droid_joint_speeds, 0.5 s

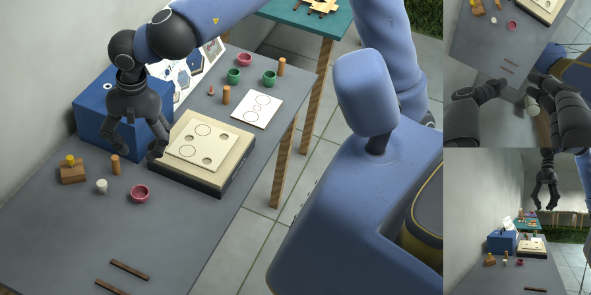R joints 159 -6 -110 100 -38 61 -5, 455 306 1258, 0 1 -100, -76 -65 0, 37, tips 0 -31 176, 15 29 178, -15 29 178. Torso joints 571. Base. Camera -203 842 2164, 42 -54 -73, -75 -66 5

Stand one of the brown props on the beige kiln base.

[-0.21, 0.01, -0.23, 0.10, 0.05, -0.27, -0.14, 0.76, 0.000, 0.000, 0.000, 0.000, 0.000, 0.000, 0.000, 0.000, 0.000, 0.000, 0.000, 0.000, 0.000]
